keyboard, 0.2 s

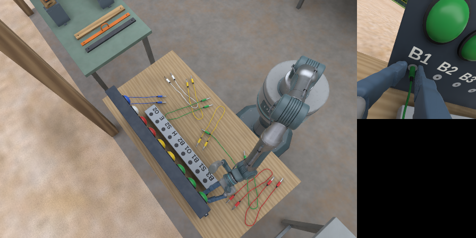R 19 1228 54, -82 35 -44, -53 -21 82, 23. Base. Camera 1382, -9 93 36, 100 9 0

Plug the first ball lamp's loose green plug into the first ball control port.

> d16 r10 w10 i1 q2
